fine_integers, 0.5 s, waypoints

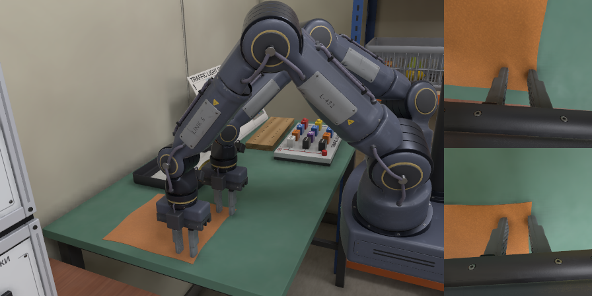R 459 151 14, 1 0 -100, -100 -2 -1, 26. L 463 344 14, 1 0 -100, -100 -2 -1, 26. Base. Camera 35 970 550, 43 -83 -37, -89 -45 -4
45933,15096,1358,-22432,21905,-48,2600,46298,34392,1364,-22400,21922,-31,2582,0,0,0

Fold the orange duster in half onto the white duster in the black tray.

45295,15051,1526,-22473,21936,-9,2625,45356,34418,1360,-22452,21971,67,2628,4,8,3
